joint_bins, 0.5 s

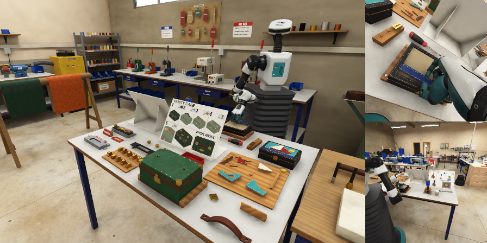R joints -26 16 134 -13 -78 56, 296 -327 879, 8 7 -99, 73 -68 1, 8, tips 19 30 107, 19 62 109, 7 45 63, -10 43 56, -22 42 51. Torso joints 396. Base. Camera 1702 -735 1457, -93 -1 -37, -1 100 0

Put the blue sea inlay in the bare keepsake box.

127 127 128 127 130 128 0 128 128 128 128 128 128 128 128 128 128 128 128 128 128 128 128 128 128 128
